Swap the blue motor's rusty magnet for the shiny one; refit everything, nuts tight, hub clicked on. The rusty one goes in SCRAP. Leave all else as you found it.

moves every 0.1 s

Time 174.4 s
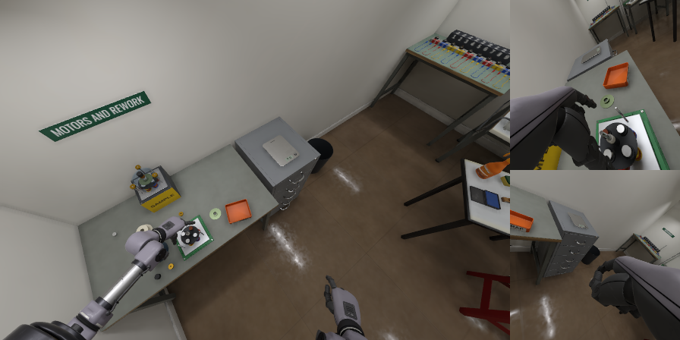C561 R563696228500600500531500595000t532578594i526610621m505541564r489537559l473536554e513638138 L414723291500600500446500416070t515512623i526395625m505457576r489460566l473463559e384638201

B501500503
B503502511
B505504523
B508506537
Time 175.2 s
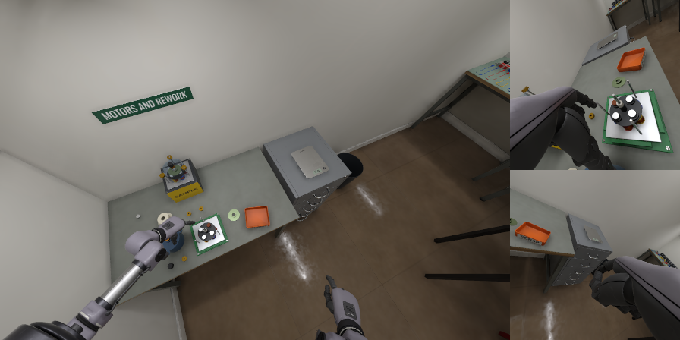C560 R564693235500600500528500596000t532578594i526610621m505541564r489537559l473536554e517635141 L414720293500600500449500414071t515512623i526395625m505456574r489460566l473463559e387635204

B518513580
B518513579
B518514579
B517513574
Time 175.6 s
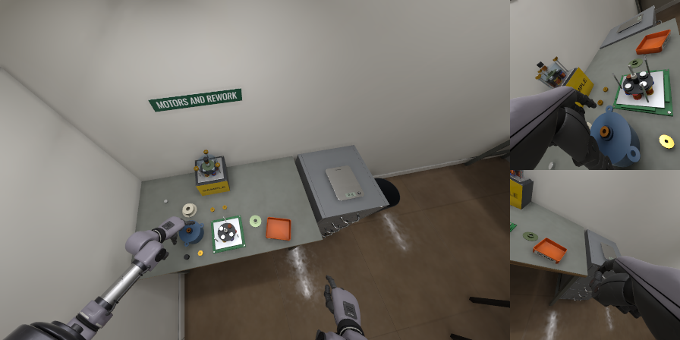C560 R569697239500600500528500596000t532578594i526610621m505541564r489537559l473536554e522639144 L418724295500600500450500414071t515512623i526395625m505456574r489460566l473463559e392639205

B515511568
B513510560
B511508549
B508506537
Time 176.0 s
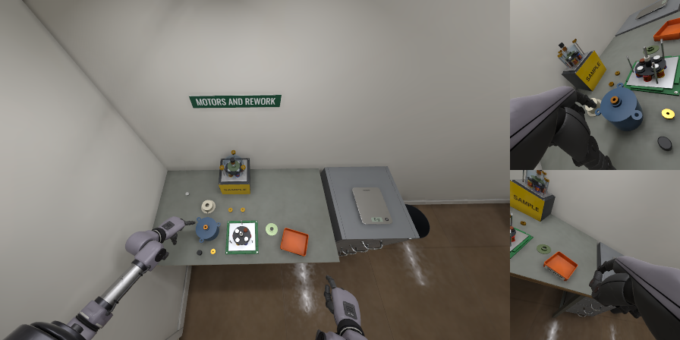C560 R564691234500600500530500595000t532578594i526610621m505541564r489537559l473536554e516633142 L415718295500600500447500415071t515512623i526395625m505456574r489460566l473463559e386633205

B506504525
B503502512
hold
hold
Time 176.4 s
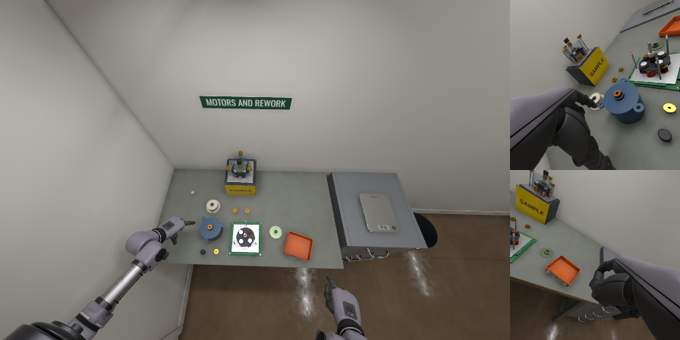C560 R562693234500600500531500595000t532578594i526610621m505541564r489537559l473536554e513635144 L414719297500600500446500416071t515512623i526395625m505456574r489460566l473463559e383635206

hold
hold
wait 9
R502503507 L508500500500502500500t500495501i499504501
R503506516500499500500 L517500501500505500500t500492501i499507501
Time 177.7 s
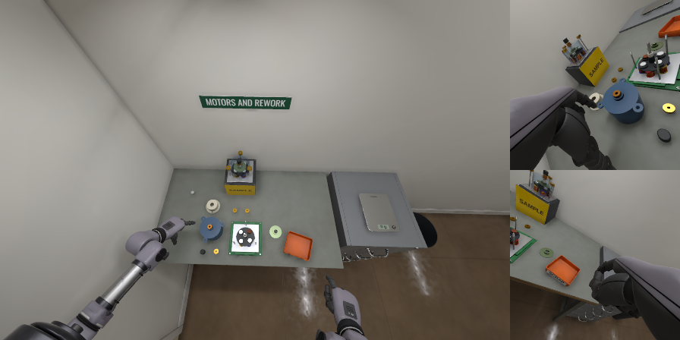C560 R562693235500600500531500595000t532578594i526610621m505541564r489537559l473536554e514636144 L414719296500600500446500416069t515511623i526397625m505456574r489460566l473463559e384635206

R502512527502497499500 L531500503500508499500t500490501i499509501
R496518534506493499500 L542500504500511499500t500490500i499510500
R484525535512485498500 L552500504501514499500t500489500i499510500
R473528530517477497500 L558500504501515500500t500489500i499510500
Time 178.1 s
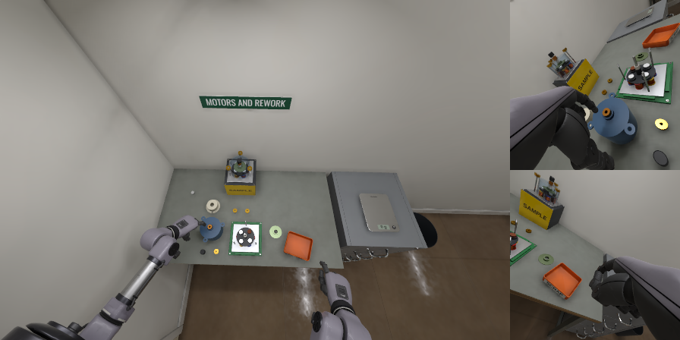C560 R560700248501600509520491598000t532578594i526610621m505541564r489537559l473536554e515641153 L431720298501600501434501425049t515497624i524410626m505456574r489460566l473463559e397643207

R463529519520474499500 L556500503500515500500t500489500i499510500
R460527511521473501500 L554499504500514499500t500489500i499510500
R461524505521473503500 L550499504500513499500t500489500i499510500
R462523504520474505500 L547500503500513499500t500491500i499511500
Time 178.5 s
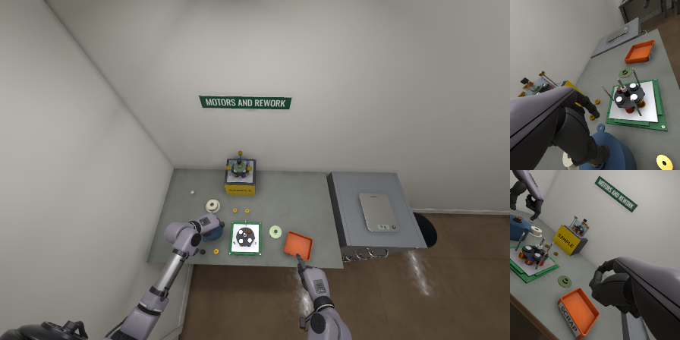C560 R544711256494593535484464592000t532578594i526610621m505541564r489537559l473536554e521642151 L453719299501600501420502440029t515483624i523423626m505456574r489460566l473463559e417651209

R463523505520474506500 L549500504500513499500t500493500i499506500
R460524509519474508500 L553500504500515499500t500499500i500506500
R459523513518474510500 L556500505500519499500t500498500
R458520519516477510500 L555500505499529498500i500504499
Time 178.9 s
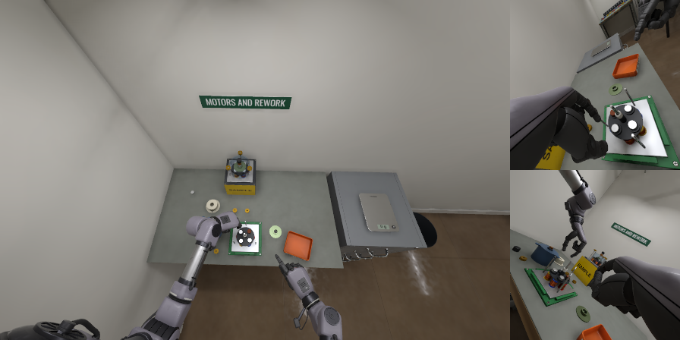C560 R527721260470580551459440569000t532578594i526610621m505541564r489537559l473536554e535648158 L475720300503600501409503459019t515478624i522432626m505456574r489460566l473463559e437654216

R460517524512482509500 L547500505499539498500t500493499i499507498m500500499r500500499l500500499
R462513528507488507500 L532501504499545498500t500498500i500500499m500501500r500500501l500499500
R464510530504492505500 L519501502499546498500t500499500i500498501l500500501
R466508532 L507501501499538498500m500500501r500500501l500500501
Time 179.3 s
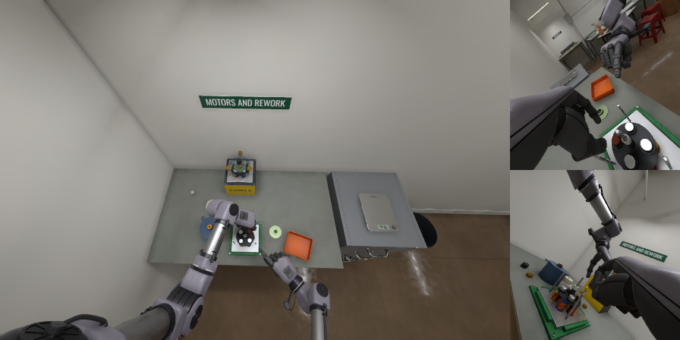C560 R511726271453570554454428552000t532578594i526610621m505541564r489537559l473536554e534653179 L490720302505600498402505518014t515474624i522434625m505457574r489460566l473462559e449653235

R468507532 L501501500499526498500
R470506531 L498501499499513499500
R473505529 L499500501499504500500
R480504522
